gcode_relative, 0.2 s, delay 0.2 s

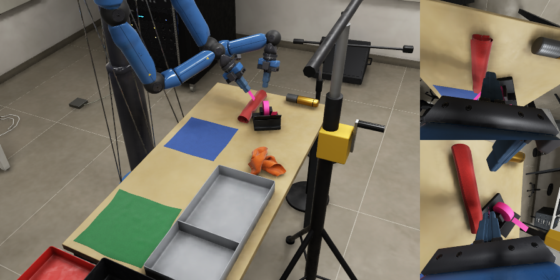R 481 128 128, 63 6 -78, 77 8 63, 2. L 530 239 99, 0 -37 -93, 100 -1 0, 0. Base. Camera 1190 -1476 1165, -40 69 -60, 89 46 -6

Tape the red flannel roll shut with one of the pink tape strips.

T1 G91 G1 X-1.7 Y7.0 Z-8.5 A0.4 B0.1 C-1.3 S0.3
T2 G91 G1 X0.0 Y0.0 Z0.0 A0.0 B0.0 C0.0 S0.3
